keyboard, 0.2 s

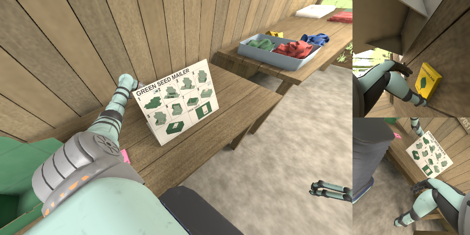R 375 419 15, 0 100 0, -65 0 76, 76, tips 13 -5 104, 17 84 105, 3 83 105. L -205 520 641, 14 85 51, -96 0 26, 68, tips 13 0 105, 18 -79 106, 4 -81 105. Base. Head 40 44. Camera 561, -7 77 63, 100 10 0

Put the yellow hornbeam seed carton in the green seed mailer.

R> x1 L> d1 f15 thumb 0 0 1 index 0 0 1 middle 0 -1 0
